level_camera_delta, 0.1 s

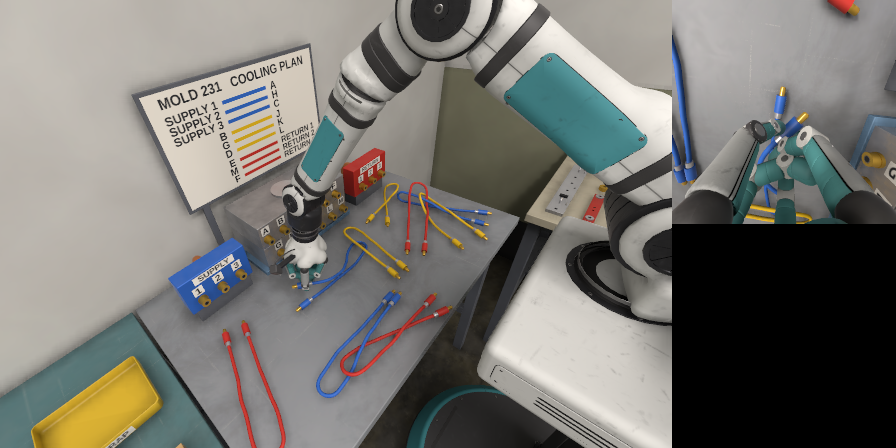R -128 609 517, -11 99 -7, -2 7 100, 13, tips 0 -11 148, -13 4 120, 10 14 150, -6 15 149, 20 7 92. Base. Camera 678, -6 63 77, 100 9 0

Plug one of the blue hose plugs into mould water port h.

R505500524498529499487t500521486i498501497m489484490r507482490l500500502 B500500500
